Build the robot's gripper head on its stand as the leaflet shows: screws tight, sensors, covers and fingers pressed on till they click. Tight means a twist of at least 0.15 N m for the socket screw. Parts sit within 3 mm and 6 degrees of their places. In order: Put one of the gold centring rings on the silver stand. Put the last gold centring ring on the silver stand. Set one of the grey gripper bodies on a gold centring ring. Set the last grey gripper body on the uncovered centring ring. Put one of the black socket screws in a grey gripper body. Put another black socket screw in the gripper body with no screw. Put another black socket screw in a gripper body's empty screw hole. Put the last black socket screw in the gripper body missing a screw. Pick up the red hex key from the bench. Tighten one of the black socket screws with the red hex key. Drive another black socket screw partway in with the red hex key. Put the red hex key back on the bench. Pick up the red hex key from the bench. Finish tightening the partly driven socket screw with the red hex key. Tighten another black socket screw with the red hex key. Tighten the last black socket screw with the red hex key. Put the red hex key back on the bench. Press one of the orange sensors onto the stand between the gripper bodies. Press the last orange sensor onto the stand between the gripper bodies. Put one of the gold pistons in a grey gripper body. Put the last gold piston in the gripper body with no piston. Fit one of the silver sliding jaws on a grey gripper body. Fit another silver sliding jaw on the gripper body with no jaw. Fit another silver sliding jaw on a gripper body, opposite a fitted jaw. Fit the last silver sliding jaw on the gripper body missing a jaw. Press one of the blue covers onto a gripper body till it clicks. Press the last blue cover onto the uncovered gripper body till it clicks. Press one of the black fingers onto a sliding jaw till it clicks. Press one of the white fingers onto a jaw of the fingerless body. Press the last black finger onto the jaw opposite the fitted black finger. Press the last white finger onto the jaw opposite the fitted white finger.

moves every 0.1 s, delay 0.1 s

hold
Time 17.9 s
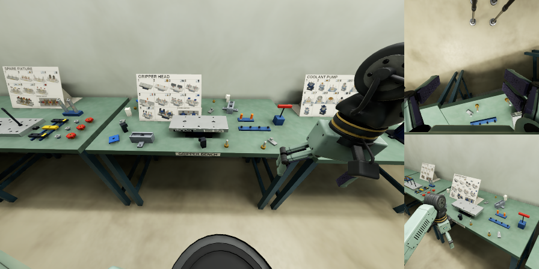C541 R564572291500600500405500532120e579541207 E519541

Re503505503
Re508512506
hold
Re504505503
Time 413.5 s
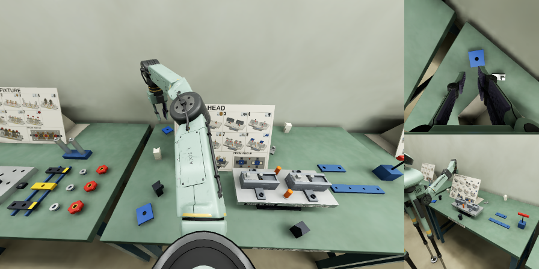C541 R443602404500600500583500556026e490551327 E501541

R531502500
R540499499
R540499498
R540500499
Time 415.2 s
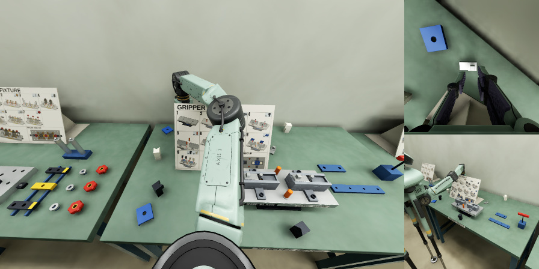C541 R474613407500600500583500556026e516552326 E501541

hold
R500502500
hold
hold
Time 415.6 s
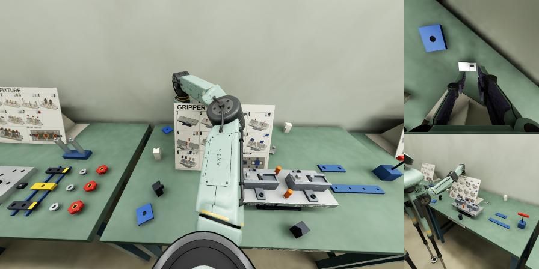C541 R475614407500600500582500557026e516552326 E501541

hold
Re495490498
Re490483496
Re488481495
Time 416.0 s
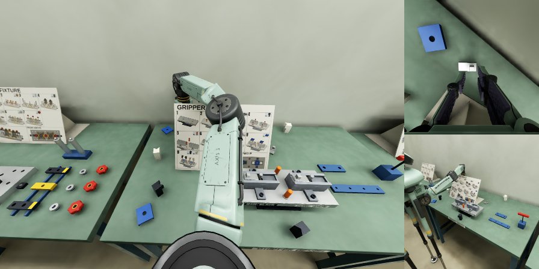C541 R475615407500600500582500557026e515551326 E501541

Re488483496
Re487484496
Re486486496
Re486487496
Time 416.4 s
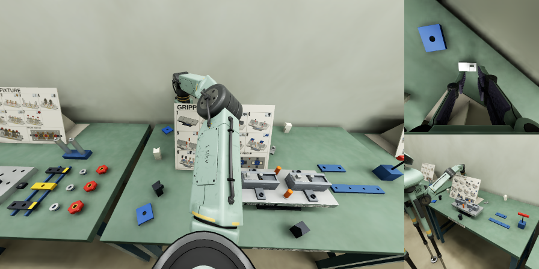C541 R475614407500600500582500557026e508542324 E501541

Re485488496
Re485489496
hold
hold
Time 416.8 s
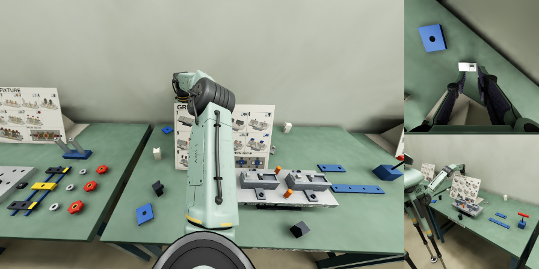C541 R475614407500600500582500557026e504538322 E501541

hold
R500502500
R500505500
R500510500e504506502
R500513500e508509504
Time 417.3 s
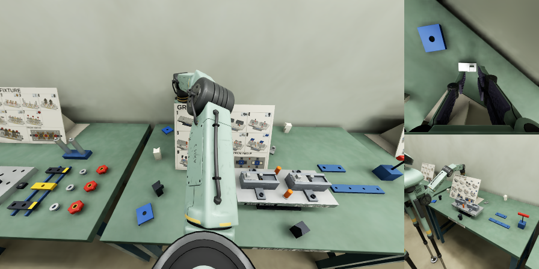C541 R475616407500600500582500557026e504539323 E501541

R501515500e509510504
R501514501e509510503
R500513500e507510503
R499509500e505507502
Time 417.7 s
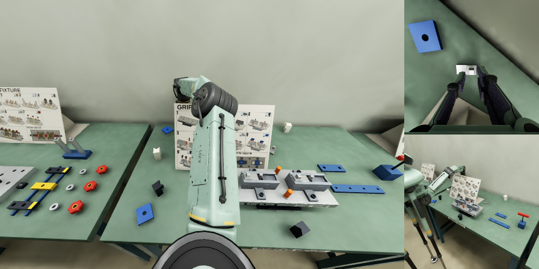C541 R475621407500600500582500557026e506542324 E501541

R500505500
hold
hold
R500500500500500500474
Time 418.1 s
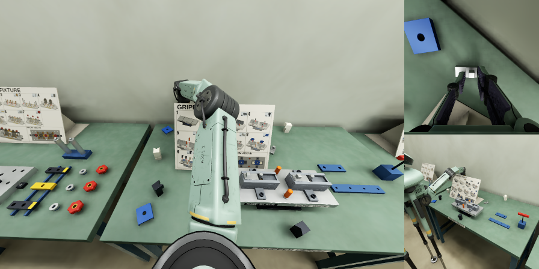C541 R475624407500600500582500557026e508544325 E501541

hold
hold
hold
hold
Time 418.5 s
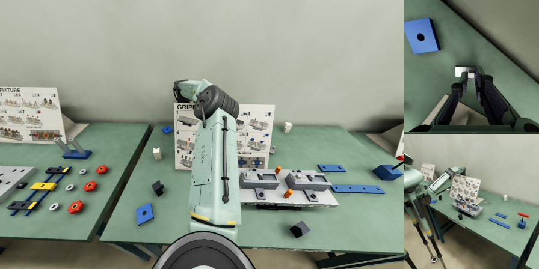C541 R475624407500600500582500557012e508544325 E501541

hold
hold
hold
hold
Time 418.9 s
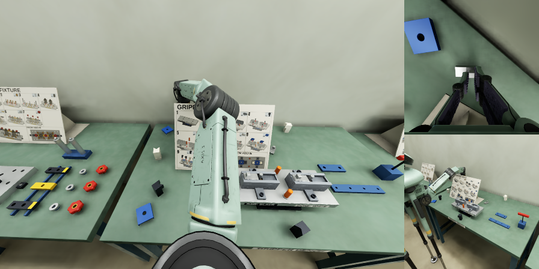C541 R475624407500600500582500557011e508544325 E501541

hold
R500493500
R500481500e506498499
R500478500e508499499
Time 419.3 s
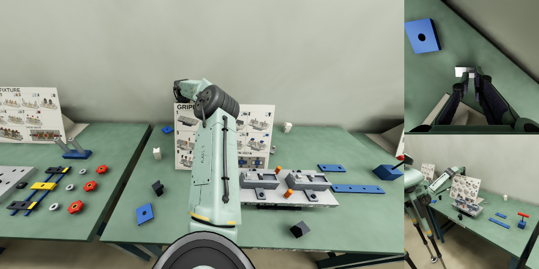C541 R475622407500600500582500557011e508544325 E501541

R500487500e503500499
Re501502500
hold
hold
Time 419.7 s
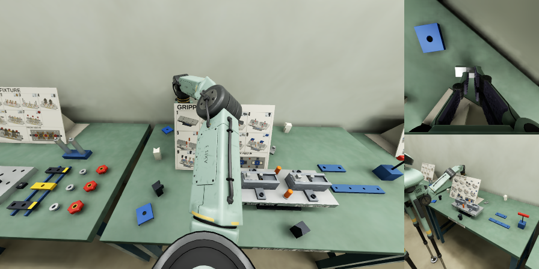C541 R475617407500600500582500557011e510544324 E501541

hold
R500487496e505495497
R498473492e510492495
R488466491e506495496
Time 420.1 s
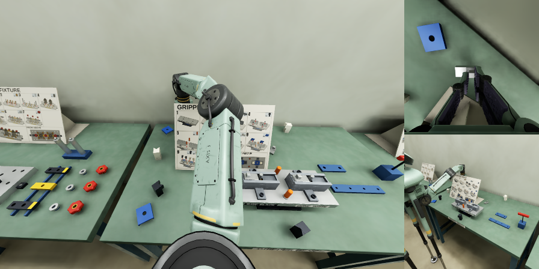C541 R475614406500600500582500557011e511543324 E501541

R476469492e496503502
R466482496e484510506
R461494500
R460501501
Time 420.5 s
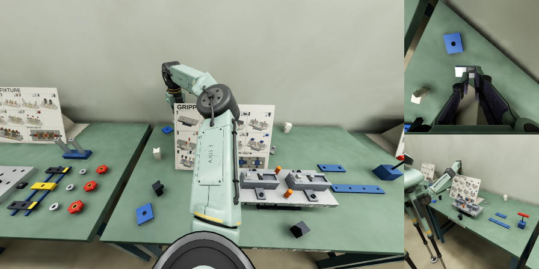C541 R461603404500600500582500557011e506545325 E501541

R459500502
R460500501
R463499501
R478495499
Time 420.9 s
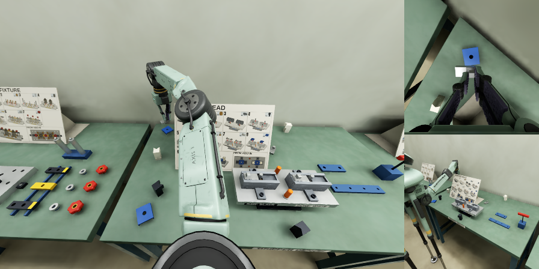C541 R444603404500600499582500557011e490549327 E501541

R499488496501501500500
R512477491501502500500
R517467487500503500500
R519461484499503500500
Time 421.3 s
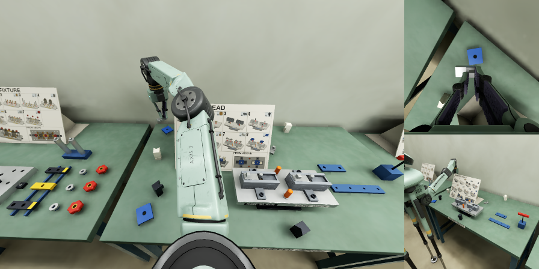C541 R446596402501600501583499555011e492545326 E501541

R522456482499503500500e526477490
R524454481499503500500e528483491
R523454481499504500500e524487491
R522456481499504500500e520488491
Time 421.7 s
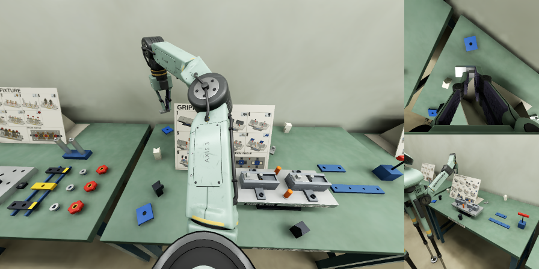C541 R455578394500600500586499551011e504536321 E501541

R523456481499503500500e518485489
R525459480499504500500e520487489
R527465478499504500500e524489488
R532475475499505500500e534491485
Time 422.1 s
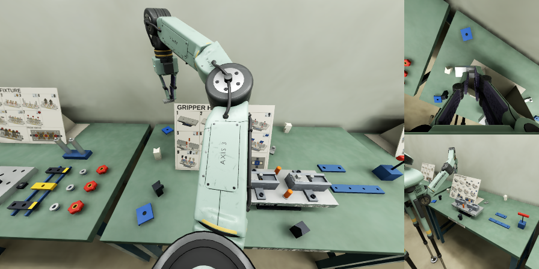C541 R465560385500600500589500546011e513530317 E501541

R536484471499506500500e542494482
R539493468499506500500e546497479
R541498467499506500500e548498475
R542500466498506500500e548505476
